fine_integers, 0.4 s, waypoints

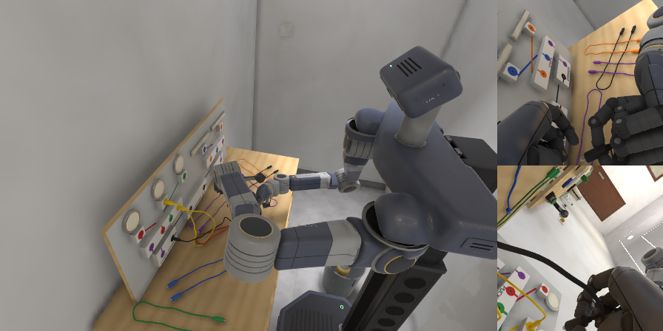R 492 -49 204, 92 31 23, -32 95 0, 1, tips 16 35 106, 22 56 109, 7 45 63, -10 42 56, -22 41 51. L 505 -45 207, 5 1 -100, -33 95 0, 15, tips 17 -26 106, 17 -69 107, 7 -43 69, -10 -40 59, -21 -39 54. Base. Camera 302 626 878, 16 -79 -59, -98 -21 2
49160,-4857,20437,-2183,13217,2688,71,1648,3484,10630,2173,5636,10878,654,4473,6294,-983,4182,5641,-2178,4115,5129,50542,-4549,20666,-5105,30521,98,1528,1722,-2596,10581,1704,-6901,10717,666,-4346,6874,-984,-4017,5928,-2148,-3895,5372,0,0,0

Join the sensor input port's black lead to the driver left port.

49138,-4836,20421,-2184,13223,2692,0,1881,4776,10017,2078,4391,10113,653,4474,6269,-1067,4252,5566,-2169,4189,5053,50734,-4554,21299,-5113,30523,96,1516,1707,-2568,10583,1654,-6870,10775,666,-4346,7373,-987,-4024,6312,-2093,-3905,5729,-7,-2,0
